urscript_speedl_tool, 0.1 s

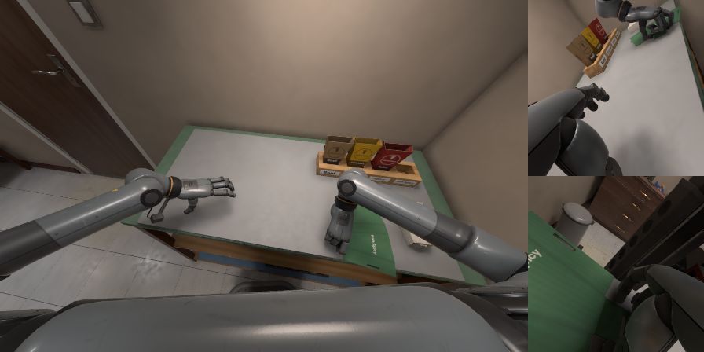R 249 623 190, 0 100 1, -31 1 -95, 30, tips 17 15 108, 27 79 109, 6 44 74, -13 40 67. L -184 556 287, 14 99 6, -91 15 -37, 96, tips 16 37 107, 32 -130 106, 6 -131 108, -21 -131 104. Base. Camera 631, 0 81 59, 100 0 0

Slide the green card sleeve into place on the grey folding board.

speedl(in_tool([0.000, 0.000, 0.000, 0.00, 0.00, 0.00]), a=5) # right
rq_move(196) # right
set_thumb([0.000, 0.013, -0.007]) # right
set_index([0.000, 0.000, 0.000]) # right
set_middle([0.000, 0.000, 0.000]) # right
set_ring([0.000, 0.000, 0.000]) # right
speedl(in_tool([0.000, 0.000, 0.000, 0.00, 0.00, 0.00]), a=5) # left
rq_move(0) # left
set_thumb([0.000, 0.000, 0.000]) # left
set_index([0.000, 0.000, 0.000]) # left
set_middle([0.000, 0.000, 0.000]) # left
set_ring([0.000, 0.000, 0.000]) # left
set_base([0.000, 0.000, 0.00])
